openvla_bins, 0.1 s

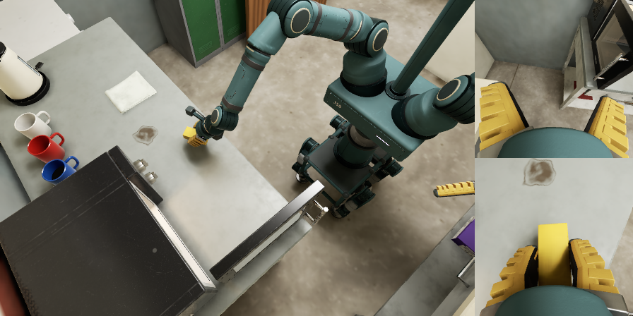R -152 -86 1035, -58 19 79, 27 -87 40, 39. L 502 130 638, -60 74 32, -64 -68 36, 87. Camera 950, -5 -43 -90

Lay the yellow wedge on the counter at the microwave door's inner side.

130 129 127 128 126 125 87 128 128 128 128 128 128 254
